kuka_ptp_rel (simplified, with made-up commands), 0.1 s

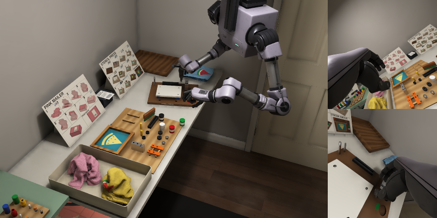R joints -36 18 109 -15 -94 127, 138 -462 137, 0 0 -100, -45 -89 0, 36, tips 15 21 124, 23 71 125, 5 71 125, -11 40 66, -27 38 59. L joints -9 30 136 64 -57 -25, 434 180 411, 35 -41 -84, -54 65 -54, 40, tips 15 -19 124, 23 -74 126, 5 -74 125, -11 -40 66, -27 -38 59. Torso joints 763. Base. Camera 1199 1470 1450, -35 -73 -59, -91 42 1

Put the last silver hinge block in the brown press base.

R: PTP_REL {A1 -0.30, A2 0.29, A3 0.09, A4 0.20, A5 0.06, A6 0.20}
R: GRIP(23.4)
R: SET_thumb({thumb_x 0.0, thumb_y 1.0, thumb_z -0.1})
L: PTP_REL {A1 -0.23, A2 -0.26, A3 0.15, A4 -0.17, A5 -0.09, A6 -0.03}
L: GRIP(40.0)
SET_base({forward 20.6, left 16.5, turn_left 2.11})
